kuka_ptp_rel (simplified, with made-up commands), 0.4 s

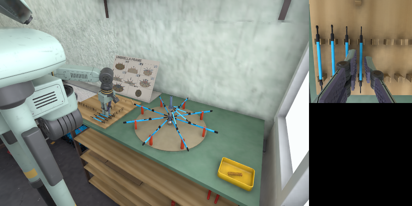R joints -87 106 88 135 86 89 42, 545 156 39, 0 21 -98, 100 0 0, 14. Torso joints 598. Base. Camera 25 -530 562, 73 48 -50, 54 -84 -1

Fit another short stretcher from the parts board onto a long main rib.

PTP_REL {A1 0.13, A2 -0.26, A3 0.81, A4 0.09, A5 0.72, A6 -0.30, A7 -0.21}
GRIP(0.0)
